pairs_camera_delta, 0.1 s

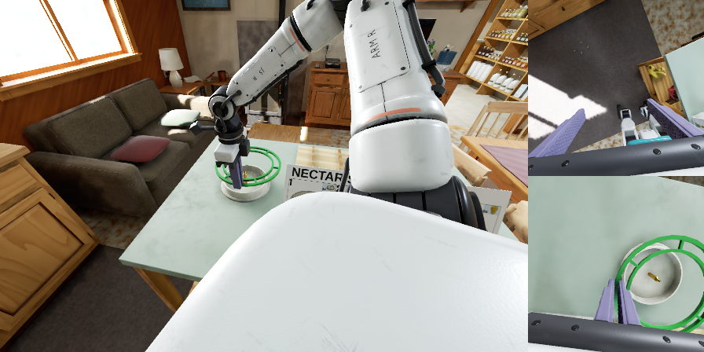R -81 22 629, 2 72 69, 21 -68 70, 8. L -431 126 33, 0 77 64, 47 -57 68, 128. Base. Head -62 40. Camera 526, 0 -77 -64

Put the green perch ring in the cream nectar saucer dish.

R: position x=-13 y=+6 z=-1 rotation rx=+0.1 ry=-0.3 rz=+0.4 grip=-8 | L: position x=+0 y=+0 z=+0 rotation rx=+0.0 ry=+0.0 rz=-0.1 | base forward=+0 left=+0 turn_left=+0.0 | head pan=+0.1 tilt=+0.0
